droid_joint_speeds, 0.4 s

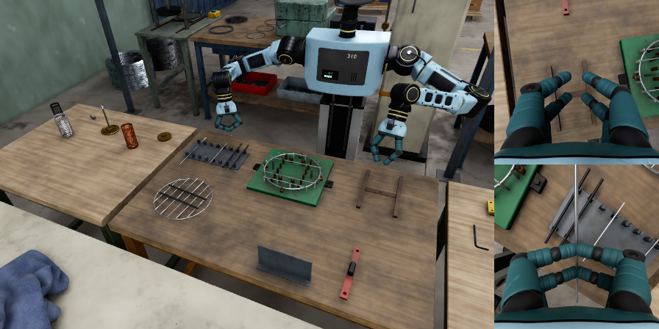R joints -28 63 34 122 77 -86 75, 394 -394 97, 27 19 -94, 51 -86 -2, 0, tips 19 -5 108, 19 6 108, -19 6 108, -19 -5 108. L joints 49 62 -44 128 -121 84 -48, 491 213 165, 51 -12 -85, -22 -98 0, 14, tips 19 15 131, 19 -15 131, -19 -15 131, -19 15 131. Torso joints 709. Base. Camera 1482 167 871, -72 -32 -61, -37 93 -6

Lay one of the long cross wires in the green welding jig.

[0.36, 0.44, -0.68, 0.16, 0.11, 0.44, -0.04, 1.00, 0.000, 0.000, 0.000, 0.000, 0.000, 0.000, 0.000, 0.000, 0.000, 0.000, 0.000, 0.000, 0.00, 0.00, 0.00, 0.00, 0.00, 0.00, 0.00, 0.87, 0.000, 0.000, 0.000, 0.000, 0.000, 0.000, 0.000, 0.000, 0.000, 0.000, 0.000, 0.000, 0.001, 0.000, 0.000, 0.000]
